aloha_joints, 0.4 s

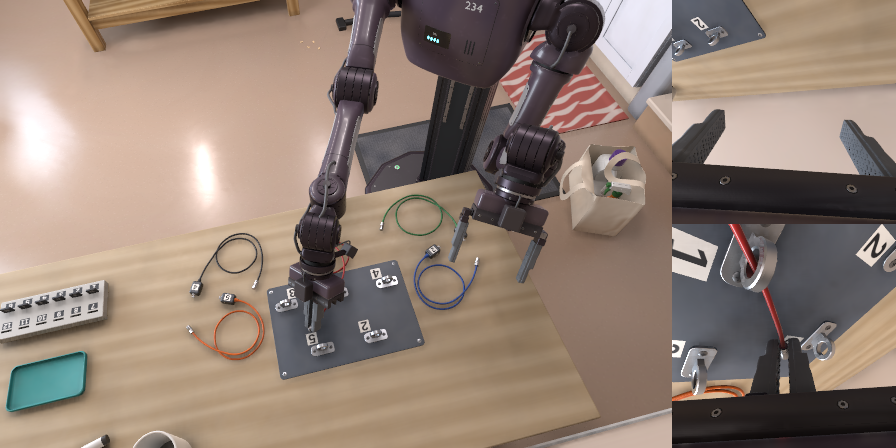R joints 62 -17 -10 27 -1 -55 32, 786 31 26, 54 19 -82, 10 95 29, 8. L joints 26 -3 12 120 -22 -100 25, 585 281 202, 70 9 -71, -25 96 -12, 110. Torso joints 635. Camera 995 268 908, -42 -31 -85, -53 85 -5
[0.446, -0.044, 0.207, 2.096, -0.383, -1.748, 0.433, 1.00, 1.076, -0.301, -0.173, 0.478, -0.015, -0.962, 0.553, 0.07, 0.635]

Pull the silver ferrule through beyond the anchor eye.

[0.446, -0.044, 0.207, 2.095, -0.382, -1.748, 0.433, 1.00, 1.057, -0.291, -0.133, 0.470, 0.025, -0.815, 0.596, 0.00, 0.635]
